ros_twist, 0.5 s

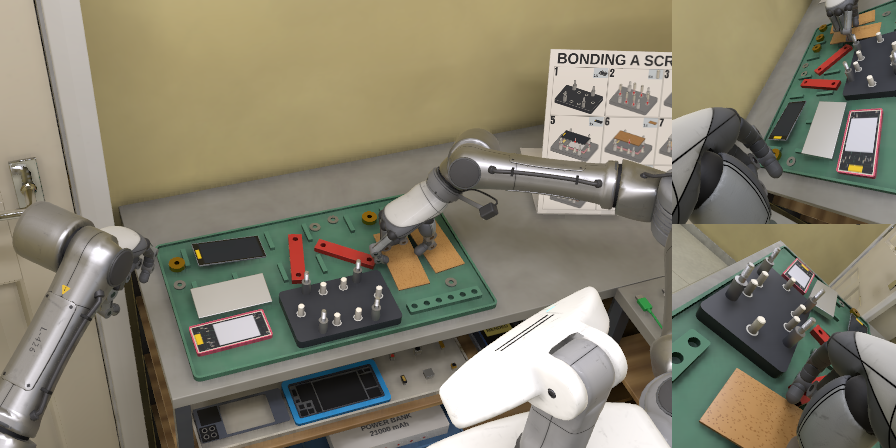R 676 -133 869, 8 -1 -100, 0 100 -1, 31, tips 14 18 124, 16 82 124, 7 48 72, -11 45 64. L 606 336 999, 0 0 -100, -71 71 0, 35, tips 14 -15 126, 16 -86 127, 7 -47 80, -11 -44 71. Base. Camera -352 407 2049, 67 -27 -69, -33 -94 5

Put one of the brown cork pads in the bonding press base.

right_twist: {linear: {x: -0.009, y: 0.020, z: 0.132}, angular: {x: 0.02, y: 0.00, z: -0.27}}
right_gripper: {position: 0.015}
right_thumb: {thumb_x: 0.000, thumb_y: 0.005, thumb_z: 0.000}
right_index: {index_x: 0.001, index_y: -0.005, index_z: 0.000}
right_middle: {middle_x: 0.000, middle_y: 0.001, middle_z: -0.007}
right_ring: {ring_x: 0.000, ring_y: 0.004, ring_z: -0.007}
left_twist: {linear: {x: 0.000, y: 0.000, z: 0.000}, angular: {x: 0.00, y: 0.00, z: 0.00}}
left_gripper: {position: 0.035}
left_thumb: {thumb_x: 0.000, thumb_y: 0.000, thumb_z: 0.000}
left_index: {index_x: 0.000, index_y: 0.000, index_z: 0.000}
left_middle: {middle_x: 0.000, middle_y: 0.000, middle_z: 0.000}
left_ring: {ring_x: 0.000, ring_y: 0.000, ring_z: 0.000}
cmd_vel: {linear: {x: 0.000, y: 0.000}, angular: {z: 0.000}}
